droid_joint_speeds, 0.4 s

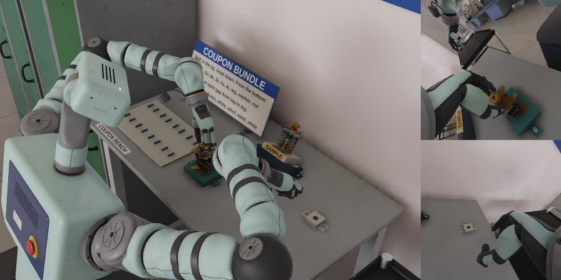R joints 146 96 -108 138 -137 100 -84, 489 -265 156, 29 24 -93, 65 -76 0, 21, tips 14 16 91, 14 63 92, 5 37 62. L joints 116 62 -83 103 -70 67 124, 498 46 104, -1 1 -100, 9 100 1, 31, tips 13 -17 104, 20 -61 105, 5 -61 105. Torso joints 121. Base. Camera -126 -812 937, 48 63 -61, 80 -60 0

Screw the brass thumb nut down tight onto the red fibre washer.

[-0.01, -0.01, 0.00, -0.01, 0.00, -0.01, 0.01, 0.73, 0.000, 0.000, 0.000, 0.000, 0.000, 0.000, 0.000, 0.000, 0.000, 0.25, 0.15, -0.28, 0.36, -0.48, -0.51, 1.48, 0.62, 0.000, 0.000, 0.000, 0.000, 0.000, 0.000, 0.000, 0.000, 0.000, 0.002, 0.000, 0.000, 0.000]
